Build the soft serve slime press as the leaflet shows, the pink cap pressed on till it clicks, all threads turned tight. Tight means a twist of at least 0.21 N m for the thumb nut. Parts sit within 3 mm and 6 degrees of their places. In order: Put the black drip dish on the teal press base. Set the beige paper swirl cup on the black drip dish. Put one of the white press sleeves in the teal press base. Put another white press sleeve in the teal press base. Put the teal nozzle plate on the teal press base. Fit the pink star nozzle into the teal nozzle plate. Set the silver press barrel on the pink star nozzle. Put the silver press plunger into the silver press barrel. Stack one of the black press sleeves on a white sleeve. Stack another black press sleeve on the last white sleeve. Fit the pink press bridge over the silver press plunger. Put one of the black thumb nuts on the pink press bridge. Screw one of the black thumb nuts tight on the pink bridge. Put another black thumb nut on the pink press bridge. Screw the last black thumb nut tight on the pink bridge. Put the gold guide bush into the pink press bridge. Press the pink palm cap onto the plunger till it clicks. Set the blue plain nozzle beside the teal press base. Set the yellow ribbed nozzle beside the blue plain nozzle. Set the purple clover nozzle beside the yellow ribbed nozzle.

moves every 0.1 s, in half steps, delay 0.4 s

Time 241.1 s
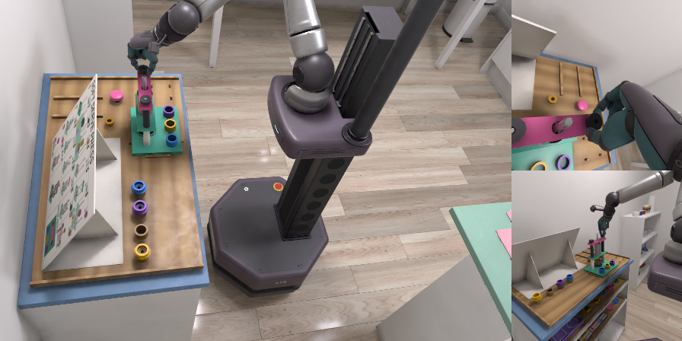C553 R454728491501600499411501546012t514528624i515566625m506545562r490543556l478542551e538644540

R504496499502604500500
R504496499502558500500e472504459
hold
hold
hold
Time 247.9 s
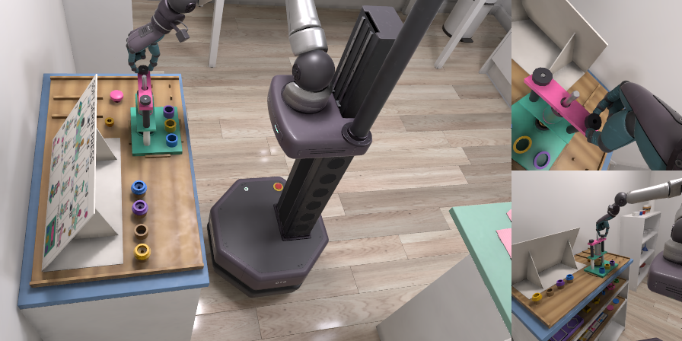C553 R454728492501600500405501470013t514527624i515565625m507545563r490542556l478541552e547661558

R502496500502624501500
R502496500502626501500e410496415
R502496500502626501500
R502496500502626501500e407530436
R501496498502626500500
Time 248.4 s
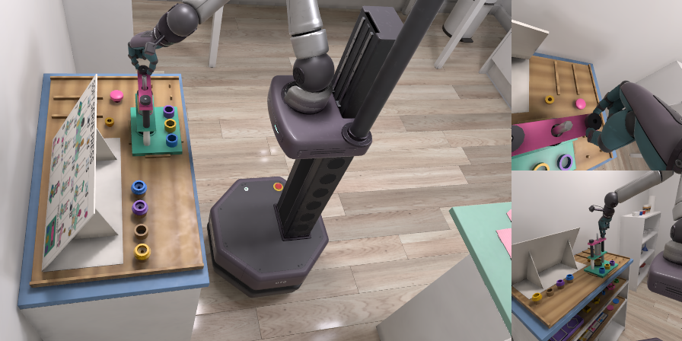C553 R454728492501600499415501552013t514527624i515566625m507545563r490543556l478542551e541638534

R501496498502626500500
R503496497502608500500e440526447
R503496497502566500500
hold
R501496498500508498500
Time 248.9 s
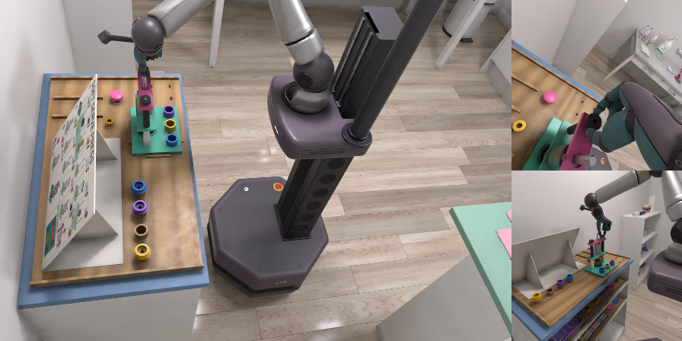C553 R454728492499600500495500600013t514527624i515565625m507545563r490543556l478542551e522640518

hold
hold
hold
Rt501507499i501491498
Rt500501500i500499500
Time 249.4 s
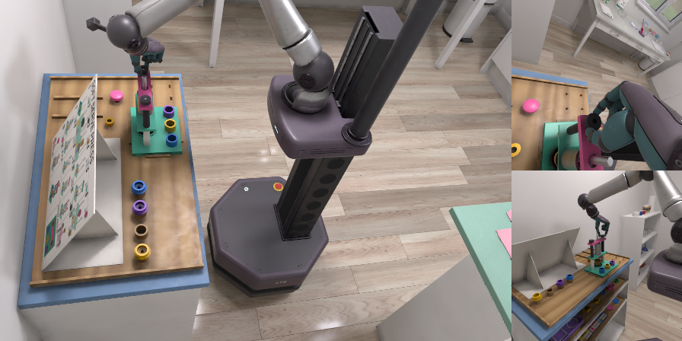C553 R454728492500600501533499594013t515527624i515566625m507545563r490543556l478542551e514644512

Rt500498500i500502500
Rt500496500i500504500
Rt500493500i500506499m500499502r500499502l500499501
Rt500495500i500506499m500499506r500498504l501498503
Ri500504500m500498507r500497505l501498506
Rt501499500i501501500m500499507r500499506l500499503
R502498501500480500500m499500505l500500502
R502498501500438500500i500499500m499501504r500500504l500500502
